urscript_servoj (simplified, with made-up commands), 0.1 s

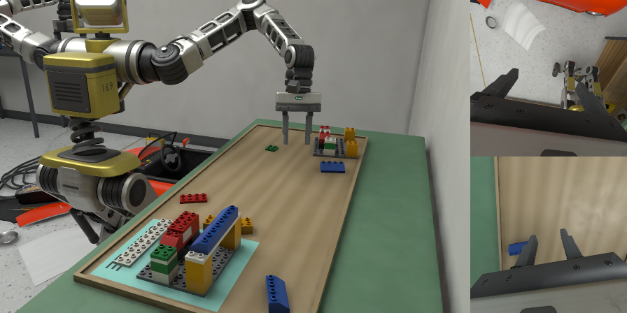R joints 124 32 85 110 60 56 25, 13 -607 929, -23 -8 -97, -33 94 0, 44. L joints 14 113 12 118 123 -101 31, 288 364 1073, 0 0 -100, 0 -100 0, 110. Torso joints 339. Base. Camera -951 -834 1272, 86 36 -37, 38 -92 0
right: servoj([2.1648, 0.5556, 1.4807, 1.9159, 1.0491, 0.9715, 0.4400])
right: rq_move(152)
left: servoj([0.2459, 1.9745, 0.2107, 2.0605, 2.1495, -1.7676, 0.5419])
left: rq_move(0)
set_torso([0.339])
set_base([0.000, 0.000, 0.0000])

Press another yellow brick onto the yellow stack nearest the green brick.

right: servoj([2.2921, 0.6909, 1.3568, 1.9055, 1.0679, 0.9601, 0.2429])
